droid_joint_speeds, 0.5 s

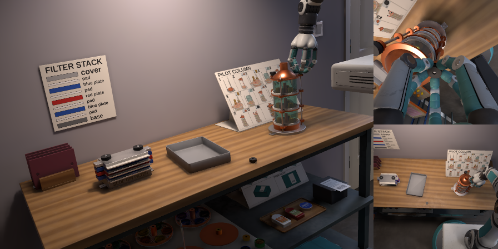R joints 11 15 121 14 41 165, 512 -44 257, 8 14 -99, -99 10 -7, 22, tips 0 -20 146, 16 -6 145, 9 14 145, -13 14 146, -19 -7 147. Torso joints 797. Base. Camera -537 1117 515, 84 -46 -28, -51 -85 -12

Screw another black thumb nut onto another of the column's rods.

[0.01, -0.05, -0.01, -0.01, 0.06, -1.34, 0.81, 0.000, -0.009, 0.002, 0.015, -0.005, 0.003, 0.009, 0.012, 0.002, -0.006, 0.012, 0.002, -0.012, -0.003, 0.001, 0.000, 0.000, 0.000, 0.000]
